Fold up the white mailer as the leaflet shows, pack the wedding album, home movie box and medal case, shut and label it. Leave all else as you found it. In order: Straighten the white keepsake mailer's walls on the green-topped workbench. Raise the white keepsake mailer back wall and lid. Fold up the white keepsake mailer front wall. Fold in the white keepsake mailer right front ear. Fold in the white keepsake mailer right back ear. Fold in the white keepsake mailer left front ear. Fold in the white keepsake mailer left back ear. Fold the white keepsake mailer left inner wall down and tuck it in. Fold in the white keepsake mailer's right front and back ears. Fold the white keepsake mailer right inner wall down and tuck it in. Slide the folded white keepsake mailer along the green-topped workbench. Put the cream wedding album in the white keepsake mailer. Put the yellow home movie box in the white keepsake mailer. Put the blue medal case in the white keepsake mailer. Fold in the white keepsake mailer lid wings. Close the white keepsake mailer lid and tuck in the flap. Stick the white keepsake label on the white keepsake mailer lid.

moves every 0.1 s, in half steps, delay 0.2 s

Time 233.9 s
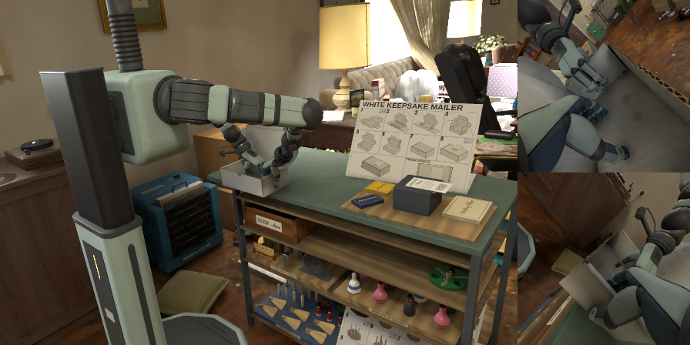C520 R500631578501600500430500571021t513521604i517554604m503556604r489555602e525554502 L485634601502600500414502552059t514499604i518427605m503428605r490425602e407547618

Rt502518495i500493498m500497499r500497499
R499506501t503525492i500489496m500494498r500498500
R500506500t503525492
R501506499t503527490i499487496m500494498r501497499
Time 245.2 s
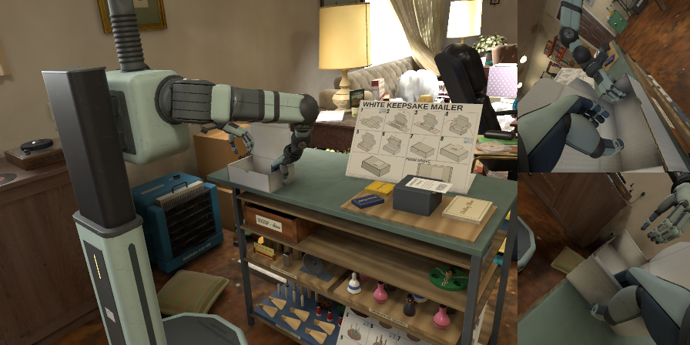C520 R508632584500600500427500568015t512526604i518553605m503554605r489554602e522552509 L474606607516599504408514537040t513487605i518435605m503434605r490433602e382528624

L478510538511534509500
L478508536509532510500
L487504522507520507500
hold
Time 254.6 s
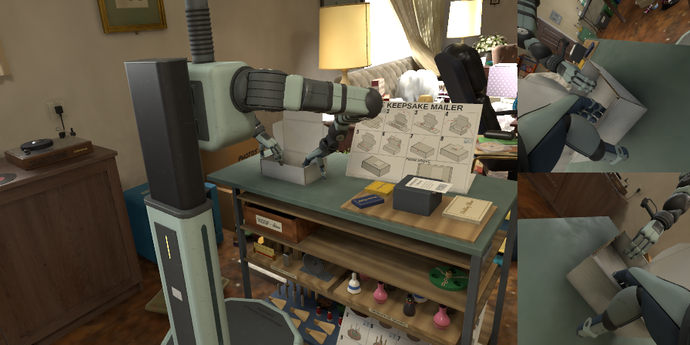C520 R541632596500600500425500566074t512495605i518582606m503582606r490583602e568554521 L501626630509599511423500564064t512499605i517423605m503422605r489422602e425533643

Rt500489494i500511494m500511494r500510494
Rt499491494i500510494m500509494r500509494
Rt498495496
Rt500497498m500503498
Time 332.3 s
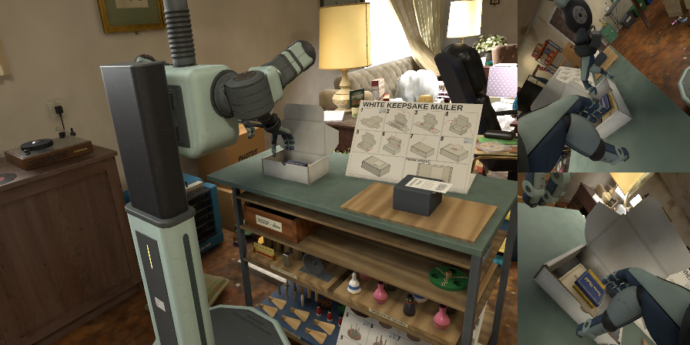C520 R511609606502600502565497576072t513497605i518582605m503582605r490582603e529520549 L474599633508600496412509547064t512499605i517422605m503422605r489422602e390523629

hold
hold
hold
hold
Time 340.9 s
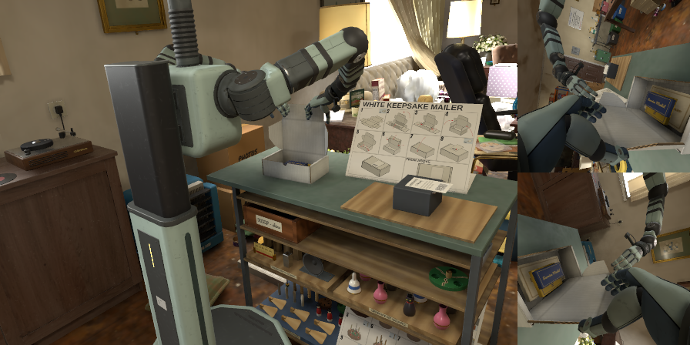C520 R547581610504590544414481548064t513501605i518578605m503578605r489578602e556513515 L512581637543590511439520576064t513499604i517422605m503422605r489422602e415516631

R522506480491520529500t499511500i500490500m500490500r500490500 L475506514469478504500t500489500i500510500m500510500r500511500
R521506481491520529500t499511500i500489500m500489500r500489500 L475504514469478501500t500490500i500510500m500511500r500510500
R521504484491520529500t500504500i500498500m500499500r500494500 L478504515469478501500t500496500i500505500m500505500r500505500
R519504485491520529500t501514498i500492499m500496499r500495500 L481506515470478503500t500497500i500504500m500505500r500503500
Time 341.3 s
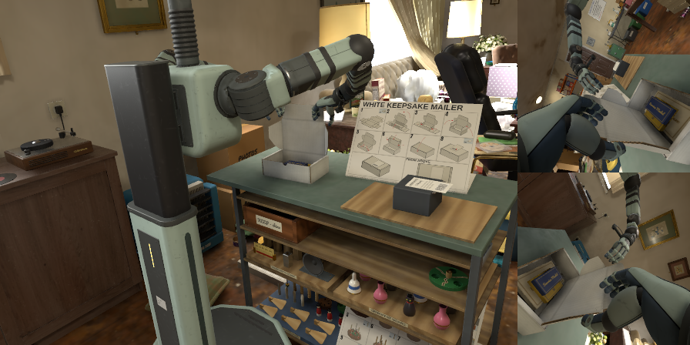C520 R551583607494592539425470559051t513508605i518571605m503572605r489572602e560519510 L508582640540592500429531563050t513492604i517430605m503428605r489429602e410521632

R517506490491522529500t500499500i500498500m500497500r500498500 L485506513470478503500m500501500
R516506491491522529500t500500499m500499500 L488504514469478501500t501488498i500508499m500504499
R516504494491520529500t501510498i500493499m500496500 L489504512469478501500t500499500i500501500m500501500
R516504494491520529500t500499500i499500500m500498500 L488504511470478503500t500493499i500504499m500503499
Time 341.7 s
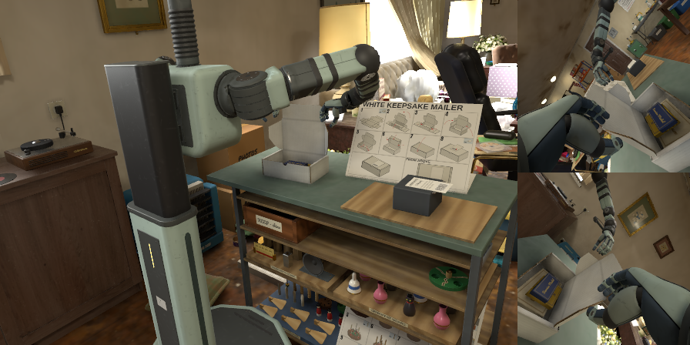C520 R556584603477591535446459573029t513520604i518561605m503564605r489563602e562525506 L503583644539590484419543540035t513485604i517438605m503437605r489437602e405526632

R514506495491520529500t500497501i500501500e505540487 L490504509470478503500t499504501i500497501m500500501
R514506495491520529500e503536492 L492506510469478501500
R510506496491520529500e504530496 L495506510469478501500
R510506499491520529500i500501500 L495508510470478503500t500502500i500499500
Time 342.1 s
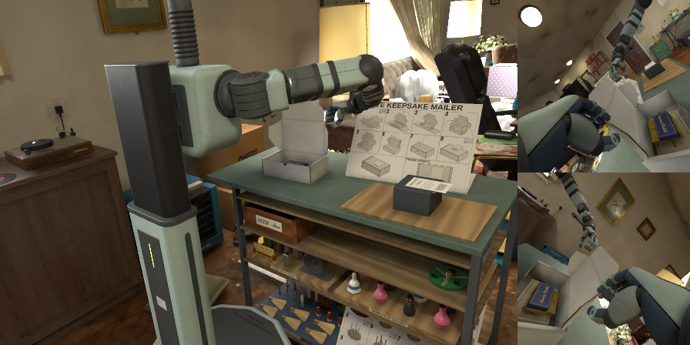C520 R559585602464587533465454582026t513521604i517559605m503561605r489563602e563531503 L501584646541587471414547519025t513479604i517442605m503439605r489437602e401531632

R510508499490522528500 L495508510470478503500
R510510499490522528500 L497510508470478503500
R508510500491520529500 L498510507469478501500
R510510499491520529500 L495510507469478501500
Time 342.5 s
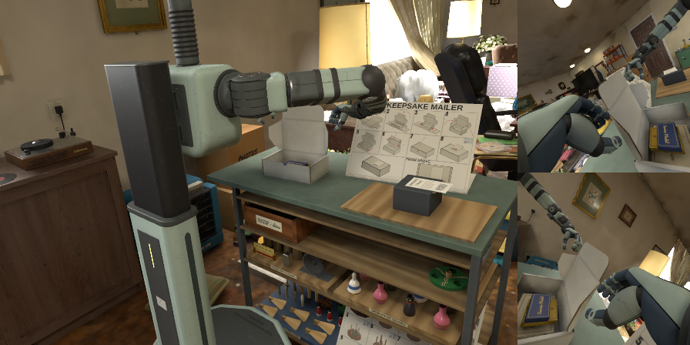C520 R561587602450579534491456589031t513517604i518562605m503561605r489563602e564537501 L500586648546578458412546490031t512483604i517439606m503439606r489437602e399536632

R510510499491520529500 L495510507470478503500
R507510499491522529500 L497510506472478501500e490526495
R507512499491520529500 L497510506472478501500
R507512499491520529500 L495514507469478501500
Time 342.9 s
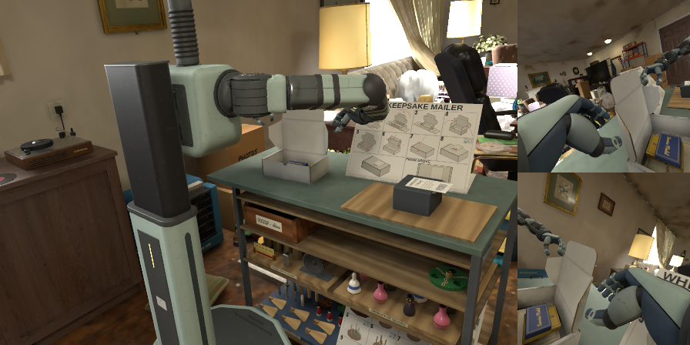C520 R564589603438569538514462592031t513517604i518562605m503561605r489563602e564542500 L500588650552568449415539466032t512483604i517438606m503439606r489437602e397540632

R508512500491520529500 L495512507469478501500
R509514498491522529500 L497514506470478503500
R509516498490522528500 L497514506470478503500
R507514499491520529500 L497514506470478503500
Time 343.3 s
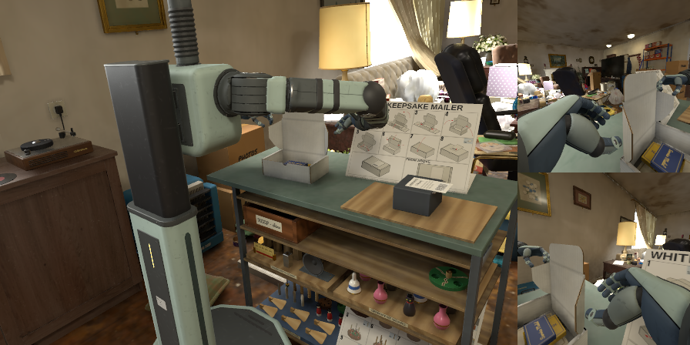C520 R565591603430557544535474590031t513517604i518562605m503561605r489563602e564547498 L500591652560556443422528444032t512483604i517438606m503439606r489437602e394545631

R506514500493520528500 L496514504470478503500
R506516497491520529500 L496516504469478501500
R506514497492520526500 L496514504472478501500
R504508499495512515500 L497508503483486502500
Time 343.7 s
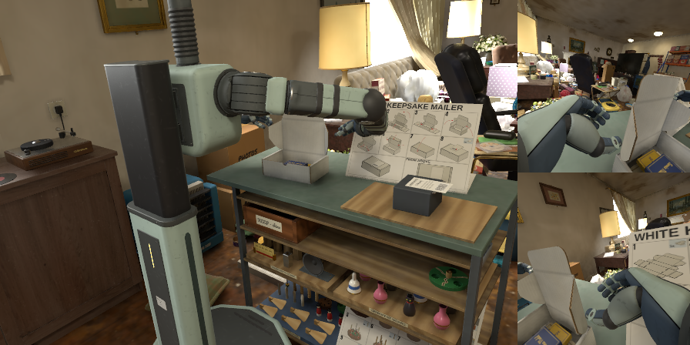C520 R567595603427545551552489584031t513517604i518562605m503561605r489563602e563551496 L500594653568545442431511428032t512483604i517438606m503439606r489437602e393548630

hold
hold
R497498497500500500500
hold
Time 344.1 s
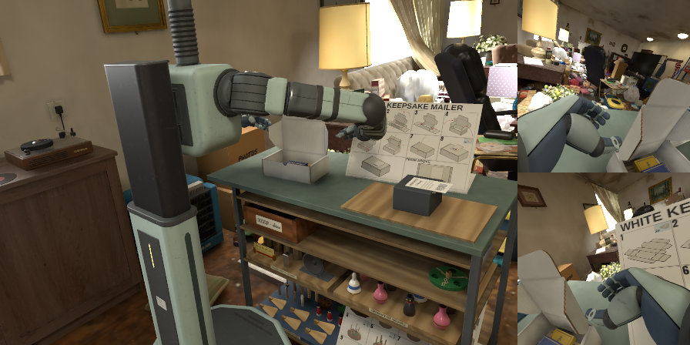C520 R568597604426537556561500579031t513517604i518562605m503561605r489563602e563553495 L499596654574538444439500421032t512483604i517438606m503439606r489437602e392549629

hold
hold
hold
R479504519 L523504484
R459508538e493518531 L547508468
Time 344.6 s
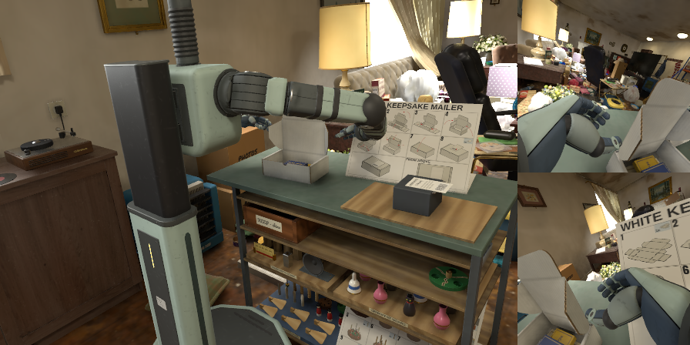C520 R568596603426537556561500579031t513517604i518562605m503561605r489563602e563553495 L499596654573538444439500421032t512483604i517438606m503439606r489437602e392549629

R447510543 L554510459
R446508536 L550508457500498500500
R442504534 L550504454
R439504534 L551504451
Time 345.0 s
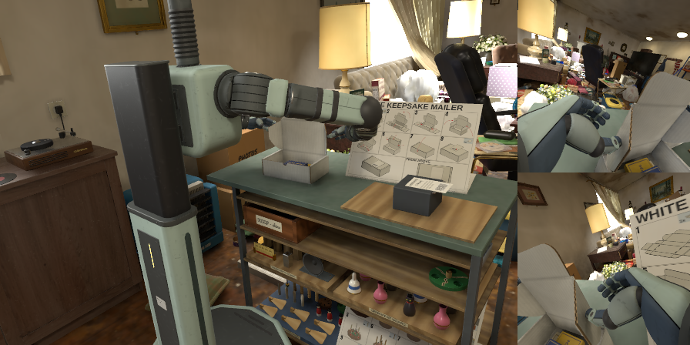C520 R561598610426537556561500579031t513517604i518562605m503561605r489563602e562555499 L507597649573538443439500421032t512483604i517438606m503439606r489437602e397551630

R440506538 L553506454
R446506538 L550506460
R465502524 L531502475t502500501
hold
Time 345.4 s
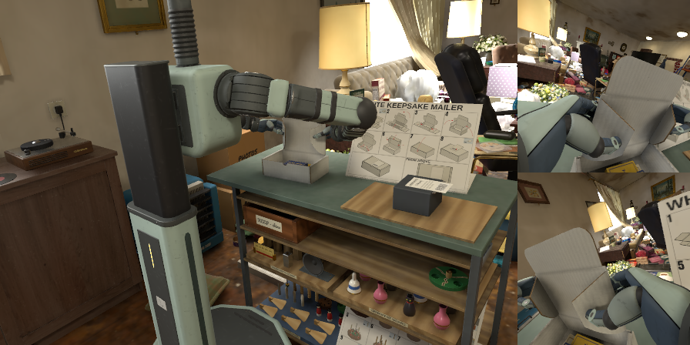C520 R548600619426537556561500580032t512517604i518562605m503561605r489563602e560557505 L520599639574538444440500420032t512483604i517438606m503439606r489438602e404553631

L500496494
R499498499 Lt501499500
L500498497m500500499
Ri500498500m500498500r500497500 Lt501490498i500506499m500504499r500503500
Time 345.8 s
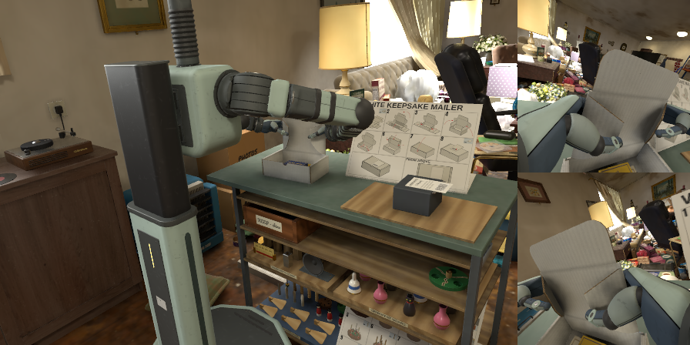C520 R545600621426538556561500580032t512516605i518562605m503561605r489563602e559558508 L522599637574538444440500420033t513484605i517438606m503438606r489438602e407554631

Ri500496500m500495500r500495500 L501498499t502479494i500511497m500507498r500507500
Ri500496500r500495500 Lt503471490i500517495m500510497
Ri500496500m500495500r500494500 L500498497t502478492i500515496m500509497
R499498499i500496500m500495500r500494500 Lt501487495i500514496r500503500
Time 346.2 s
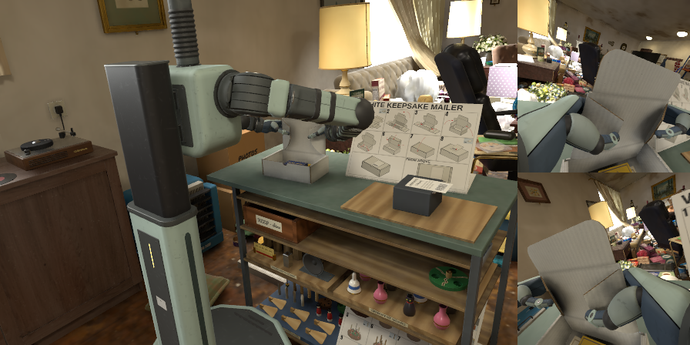C520 R545600621426537556561500580030t512515605i518559605m503558605r489559602e559558508 L522599637574538444440500420017t514472603i517443604m503442605r489442602e407554631

R499498499i500496500m500501500r500499500 Lt500490497i499514496m500505499r500504500
Ri500496500m500502500 Lt500489496m500505499r500504500
Ri500495500 Lt500486495i499514495m500506499r500504500
Rt501511498i500496499m500496499r500498499 Lt501485494i500514495r500504500
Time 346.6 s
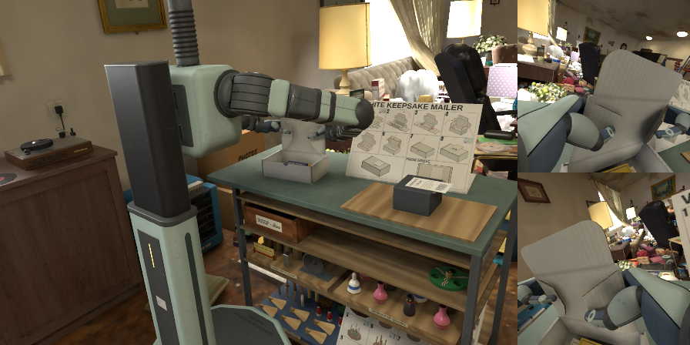C520 R545600621426538556561500579028t512515605i518555605m503556605r489555603e559558508 L522599637574538444440500420005t514466601i517449604m503448603r489447602e407554631

Rt502522495i500491497m500492498r500497499 Lt501484493i500514495m501507498r501505498
Rt503529490i499486494m500490496r500496499 Lt501483492i500515494r501506498
Rt502521492i499486494m500493497 Lt501482492m501507497
Rt501513496i499485494m500491498r501497499
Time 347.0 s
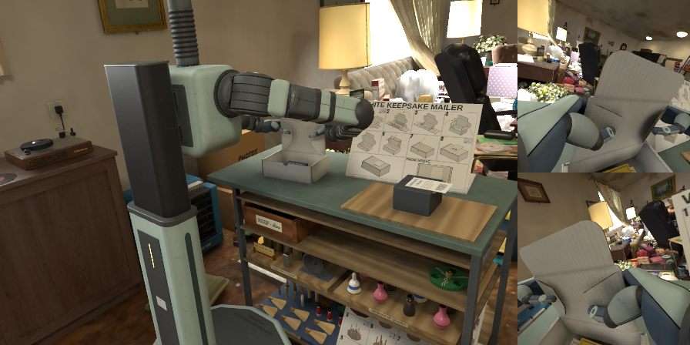C520 R545600621426538556561500579011t513527603i518551605m503552604r489553602e559558508 L522599637574538444440500420004t513467602i517450604m503449604r489449602e407554631

Rt501512496
R499498499t501514495i500484494m501492497 L500500497
Rt501517494i500484494m501491497
R496500498t501518493 L501500499
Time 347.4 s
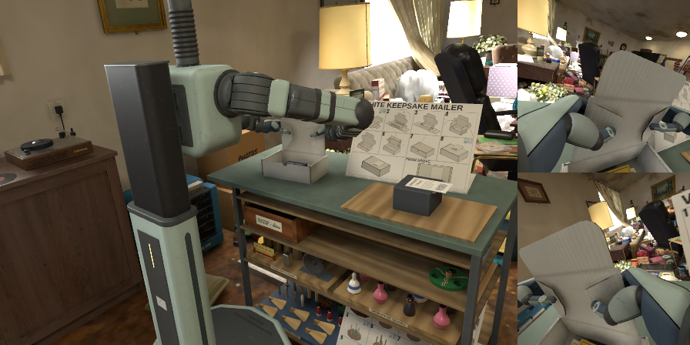C520 R545600621426537556561500579005t513531602i516548604m503548604r490550601e559558508 L522599636574538444440500420004t513467602i517451604m504450604r490450602e407554631

R494500500 L503500497
R494502500i503484492
Lt501482492i500513495
R493502501 L504500496
hold
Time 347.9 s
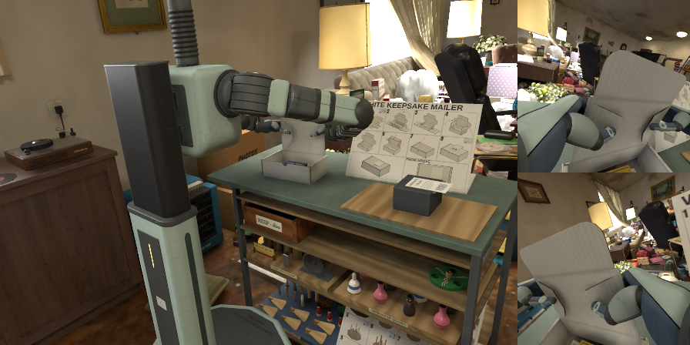C520 R545600621427537557561500579004t512530603i514547604m503547605r490550601e559558508 L523599637574538444440500420004t513467602i517451604m504450604r490450602e408554631

hold
L503498494t500485494i498511496
Lt500493498i499505499m500502499r500502499
L500498494t500501500i501500500m500499500r500499500
Li501499500
Ri500485493m501492495 L500496494m500499500r500499500
L500496494500498500500t500500499i500499500m500499500r500499500
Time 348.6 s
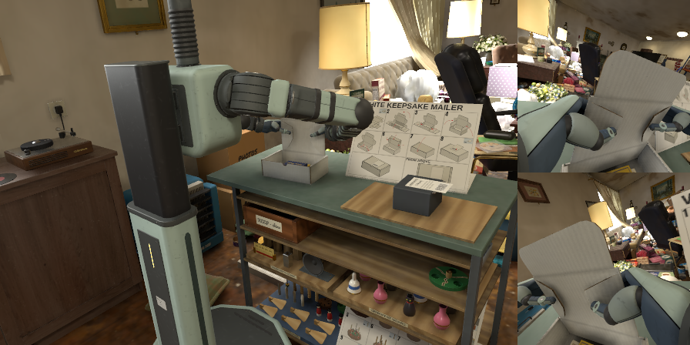C520 R545600622427538557561500579004t513530603i517546604m503547605r490550601e559558508 L523599637574538444440500420006t513468603i518450605m504449604r489450602e408554631

L499496496t500502500i500498500m500498500r500498500
L493496498t500508501i500493500m500494501r500493500e496506498
L474496507t500514502i500488500m500490501r500489499e482504498
L452498516t500519501i499487500m500488501r500488500
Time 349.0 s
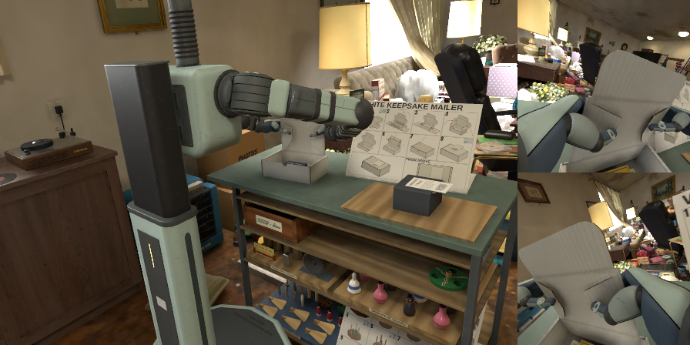C520 R545600622426537556561500579004t512530603i514546604m504547604r490550601e559558508 L523599636574538445440500420009t513470603i519448605m504448604r489448603e407554631

L442498526t500519500i499490500m499490500r500490500
L442500531t500512499i499495500
Rt501518493i502484493 L449500536t500501500
L450498540t500496500m500499500
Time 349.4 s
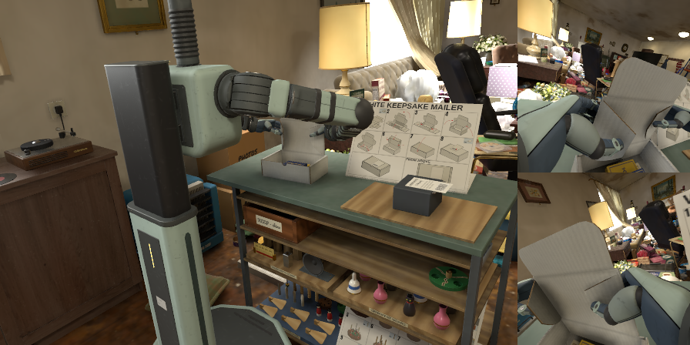C520 R545600622426537556561500579004t512530603i514546604m504547604r490550601e559558508 L516599638574538445441500420038t513487604i518435605m504436605r489436602e400553630

L441488540
Rt499519492i497488494 L434480528t500497500
Ri496489495 L431488484503500503500
L438500435505500506500
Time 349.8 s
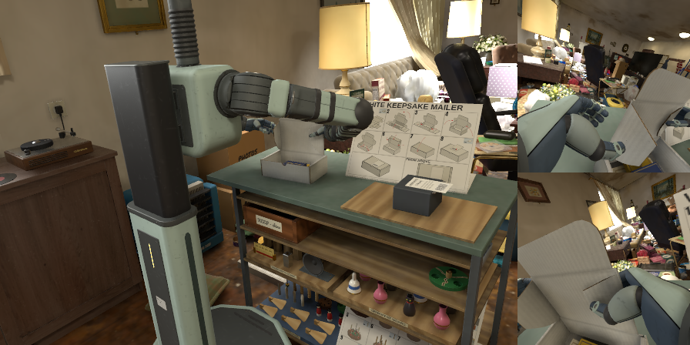C520 R544600622426537556561500580004t514529603i521545604m504546604r490550601e559558509 L503598648574538445441500420046t513491604i518432605m503432605r489432602e392550629

L446506411507500507500
Rt500519492i497487494 L452510406507498510500
L464512401505494509500
Ri499486493m500491496 L481516396504492504500
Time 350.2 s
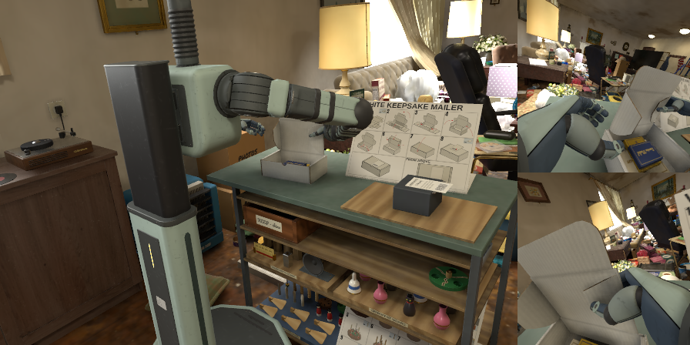C520 R544600622426538556561500580004t513529603i519546605m504547604r490550601e559558509 L489597638573542447441500419044t513489604i518432605m503432605r489432602e379546625

Ri501484492 L504522397503488503500e503528497
L523528401501484501500
Ri498487494 L538538408500482500500
L549546417500480500500
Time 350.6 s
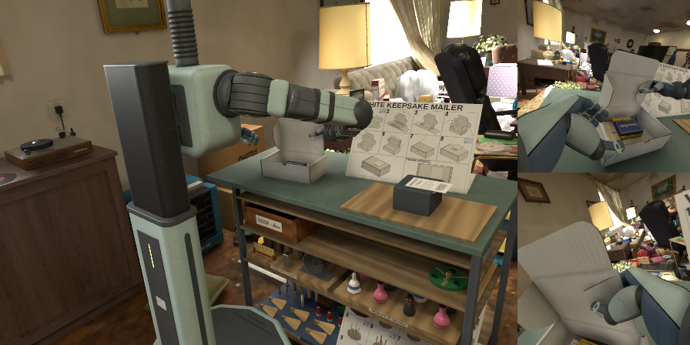C520 R544600622426538556561500580004t512529603i517546604m504547604r490550601e559558509 L484601620574547452445500416044t513489604i518432605m503432605r489432602e374547621

L556554428500478500500
L561558434500478500500e600622474
L565556438500482500500e597614455
L571552441500484500500e597600447
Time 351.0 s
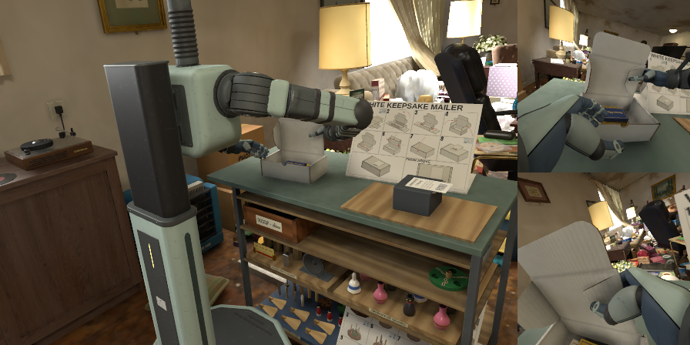C520 R544600622426538556561500579004t513529603i518546604m505547604r490550601e559558509 L495611600581547465460500408044t513489604i518432605m503432605r489432602e390566623

L578544446501490499500e596578445
L577536451501494499500e585554450
L555518477e554524473
L527504506500498500500
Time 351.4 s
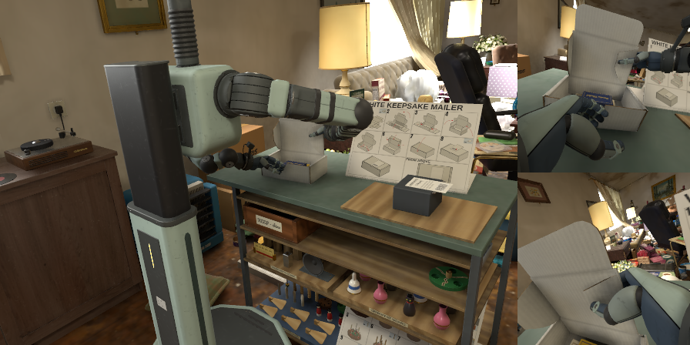C520 R544600622426537556561500579004t513529603i518546604m505547604r490550601e559558509 L508621590584547473470500405044t513489604i518432605m503432605r489432602e411587613

L508498515
L501498507
hold
hold
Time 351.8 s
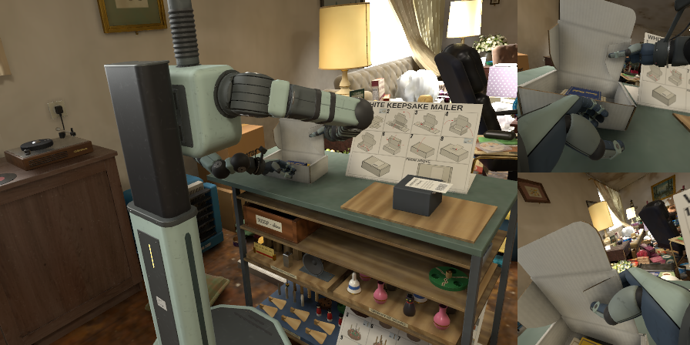C520 R544600622426537556561500579004t512529603i518546604m505547604r490550601e559558509 L519625587585547475472500404044t513489604i518432605m503433605r489432602e418590610

R495498494507500496500
R489498488513500491500
R488498484516500488500 Lm500498500
R488498484518498487500
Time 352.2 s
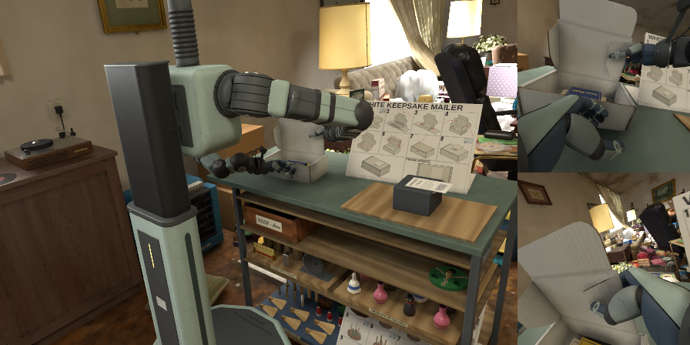C520 R544600621427537558561496579004t512529603i518546604m505547604r490550601e559558508 L519625587585547475472500404044t513489604i518432605m503433605r489432602e418590610

R487498485519498488500t501518493m499490495
R487500485519500488500
R485500484518500487500e492526485
R485502484519500485500t502518493i499486493m502491495e491528487
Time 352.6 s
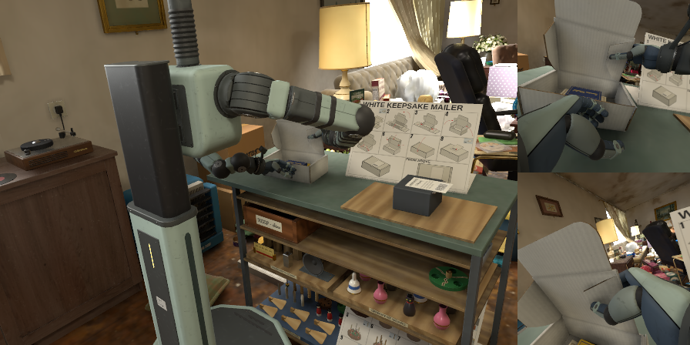C520 R542600618430536562559480578004t512529603i518546605m503547604r490550601e559561505 L519625587585547475472500404044t513489604i518432605m503433605r489432602e418590610

R483506478525500483500
R480508475526500481500
R478508476525500483500t500520492i494491495 Lm501497500
R481510479522498485500 Lm501497501
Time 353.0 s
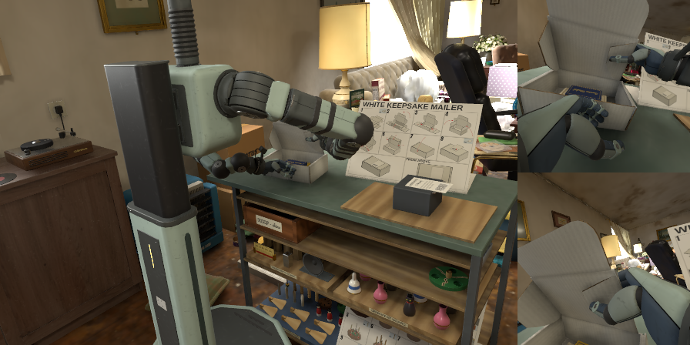C520 R540601615435534568556461573004t514528603i523544604m505546604r490550601e557567502 L519625587585547475472500404044t513489604i518432605m503433605r489432602e418590610

R481514482519498488500
R482514484516500488500t503519493i497487494m499490495
R485514484516500488500
R485514484515498489500t504518493i499486493m500489494
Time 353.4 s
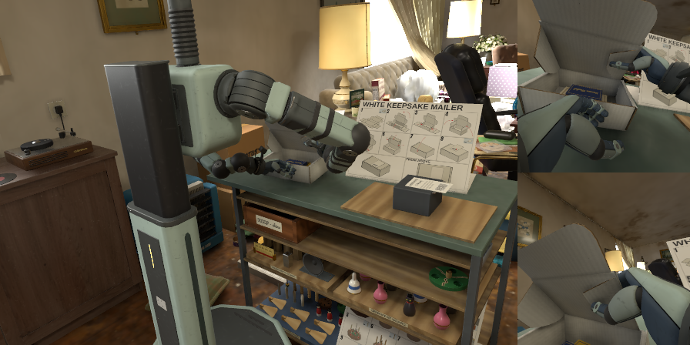C520 R537603611439530573551445566004t511529603i518546604m505547604r490550601e555572500 L519625587585547476472500404044t513489604i518432605m503432606r489432602e418590610

R485516487515498489500
R488514489513498491500t506519492i503485493
R490510492509498495500
R493504495 Lm500497499
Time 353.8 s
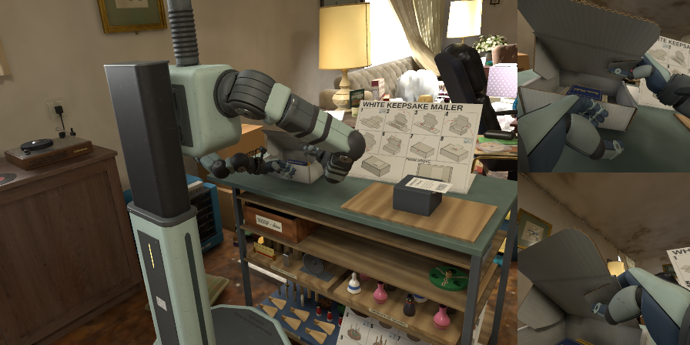C520 R535606609441527576545433559005t509529603i514545604m503547604r490551601e552577500 L519625587585547475472500404044t513489604i518432605m504433606r489432602e418590610

R497496500494500505500
R501488507484500512500
R505482512481500515500t508520492i502487494m501490495r500499500
R506482513482500513500
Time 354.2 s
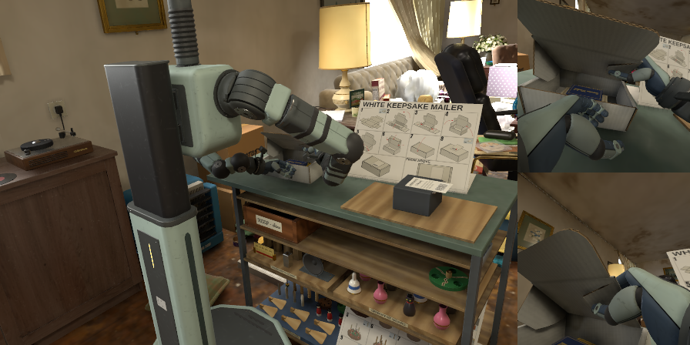C520 R535606608441527576546433559005t509528603i514544603m503547604r490551601e550578501 L519625587585547476472500404044t513489604i518432605m503433605r489432602e418590610

R504490507488500508500
Ri500488494
hold
R496498498499498501500i498489495
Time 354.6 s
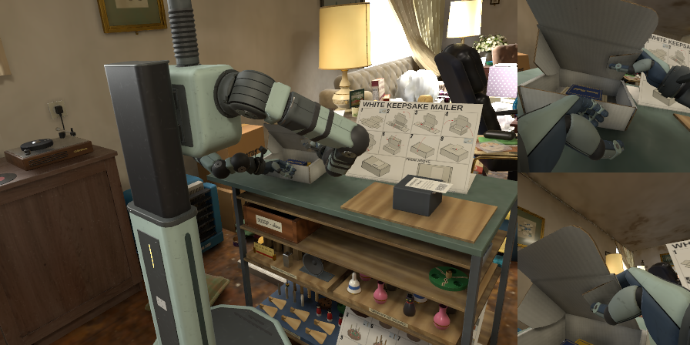C520 R537604611439530574550443565004t511528603i518544604m504547604r490550601e554573500 L519625587585547475472500404044t513489604i518432605m503432605r489432602e418590610

Ri497491496r500499500
Rt504515494i498493497m500493496 Lt500502500i500498500m500496500r500498500
Rt502505499i501496499m500497499 Lt500505500i500495500m501492500r500494500
Rt500499500i502499500m500500499r500501500 Lt500506500i500494500m501490500
Ri502500500m500501500 Li500496500m501490500
